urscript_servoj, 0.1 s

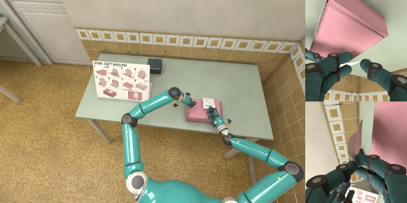R joints 136 76 -111 121 -7 -38 -59, 656 -92 150, 85 49 -19, -20 -3 -98, 0, tips 0 -6 145, 12 7 146, -12 7 146. L joints 123 57 -62 82 94 -70 -85, 668 39 178, 38 -47 -79, 76 64 -1, 12, tips 0 15 146, 12 -14 147, -12 -14 147. Torso joints 312. Base. Camera 44 100 1174, 48 16 -86, 27 -96 -3
servoj([2.3720, 1.3347, -1.9443, 2.1097, -0.1229, -0.6616, -1.0310]) # right
rq_move(255) # right
set_thumb([0.000, -0.006, 0.145]) # right
set_index([0.012, 0.007, 0.146]) # right
set_middle([-0.012, 0.007, 0.146]) # right
servoj([2.1440, 0.9930, -1.0861, 1.4347, 1.6460, -1.2146, -1.4750]) # left
rq_move(231) # left
set_thumb([0.000, 0.015, 0.146]) # left
set_index([0.012, -0.014, 0.147]) # left
set_middle([-0.012, -0.014, 0.147]) # left
set_torso([0.312])
set_base([0.000, 0.000, 0.0000])

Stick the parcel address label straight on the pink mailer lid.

set_thumb([0.000, 0.003, 0.140]) # right
set_index([0.012, 0.000, 0.143]) # right
set_middle([-0.012, 0.001, 0.144]) # right
servoj([2.1310, 0.8828, -1.0676, 1.2822, 1.6013, -1.1195, -1.5868]) # left
set_base([0.000, 0.000, 0.0001])
